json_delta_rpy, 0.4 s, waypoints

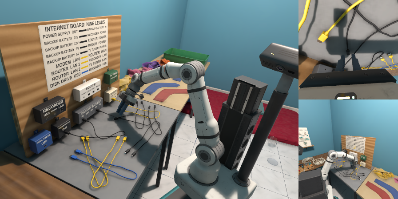R 255 -522 807, 54 -2 -84, 5 100 1, 21. Base. Camera 833 341 1457, -61 -64 -47, -76 64 10

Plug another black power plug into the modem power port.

{"arm": {"position": {"x": 7.9, "y": -1.3, "z": -31.3}}}
